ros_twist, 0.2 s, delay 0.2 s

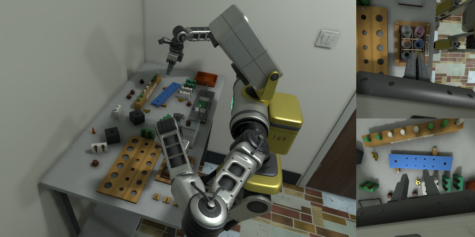R 438 -360 172, 21 0 -98, 0 -100 0, 32. L 280 168 137, -9 -39 -91, -97 24 -1, 3. Base. Camera 179 792 833, 13 -76 -64, -97 -22 6

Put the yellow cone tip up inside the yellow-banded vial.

right_twist: {linear: {x: 0.000, y: 0.000, z: 0.000}, angular: {x: 0.00, y: 0.00, z: 0.00}}
right_gripper: {position: 0.032}
left_twist: {linear: {x: -0.008, y: 0.000, z: -0.012}, angular: {x: 0.00, y: 0.01, z: -0.03}}
left_gripper: {position: 0.005}
cmd_vel: {linear: {x: 0.000, y: 0.000}, angular: {z: 0.00}}
